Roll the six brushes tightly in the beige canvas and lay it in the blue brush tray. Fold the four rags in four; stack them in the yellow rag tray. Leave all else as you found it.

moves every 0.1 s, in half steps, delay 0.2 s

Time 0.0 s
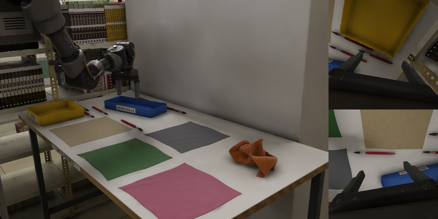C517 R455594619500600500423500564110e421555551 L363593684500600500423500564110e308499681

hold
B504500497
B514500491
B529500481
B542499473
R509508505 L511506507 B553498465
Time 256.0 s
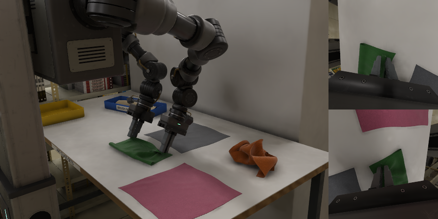C517 R495624522460587470433450445015e533521497 L462624563459586470567550555021e452519602

R508496507502500499500 L511496507
R514496512502500496500 L516494511502500496500
R521492517507500492500 L522490516505500494500
R526484520509500488500 L525484519509500488500
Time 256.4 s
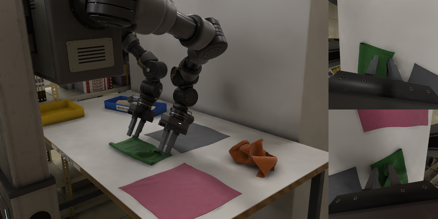C517 R496623523460587471433451445028e532521497 L463623564460587471567549555028e452518602

R526470518512500483500 L525472519512500483500
R521462514515500481503 L521462514514500479503
R512470509512500486500 L513470507511500484500
R505486504 L505486504
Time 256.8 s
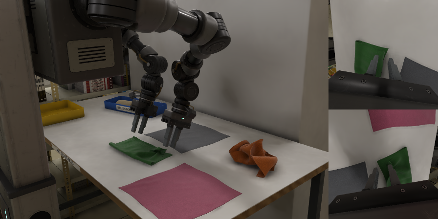C517 R501619527468592476429460442028e534517497 L468619567468592476571540558028e451514604

hold
hold
L500500500
hold
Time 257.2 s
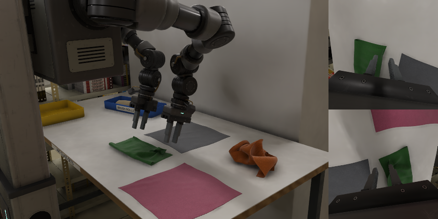C517 R502616527472594480427466441031e537513495 L469616568473594479573534559031e449510607

hold
hold
R500490490504500495500 L499496496500508497500
R501478482507500489503 L498490491502518493500
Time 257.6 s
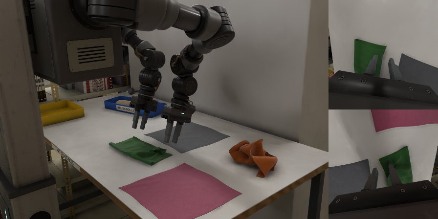C517 R502617527472594480427466441031e537513495 L469616568473594479573534559031e449510607

R502464470512500486500 L497482487501526489500
R503458462512502483504 L498476484502532486503
R501456456512502483500 L498474484501534484500e502472503
R500458457512502483500 L497474482501536484500e504472502
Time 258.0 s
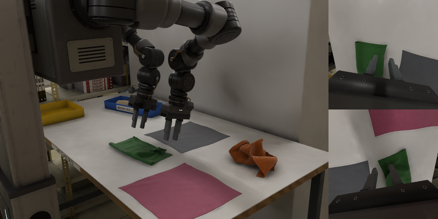C517 R502612524479597485425474439035e541509492 L469614566475595483582530550031e449509607

R498460456511500484500 L497476482501534484500e504472502
R496460452509502488503 L498476481501534484500
R495460451507502489500e516466485 L498476478501534484500
R494464449505504491500e511468489 L497478477499536486500
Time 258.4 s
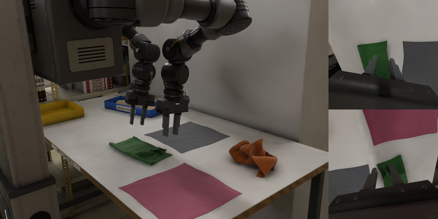C517 R502604515490599493422488438038e547503487 L468609563483598489594520529034e450503608

R492466451505502491500e506470495 L496482478500536490500
R493466452505502491500e505474496 L497486482501536492503
R494474459504502492500e500478503 L499488483501536494500
R496478472504502495503 L501486484501538494500
